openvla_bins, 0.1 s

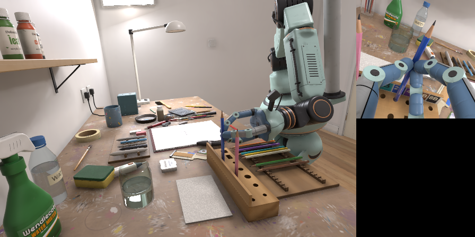R 125 38 516, -97 23 -13, -16 -16 97, 3, tips 0 -12 149, 6 3 146, -7 5 147. Base. Camera 328, -7 -95 -30

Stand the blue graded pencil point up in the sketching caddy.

128 130 129 128 128 128 0 128 128 128 128 128 128 128 128 128 128 128 128
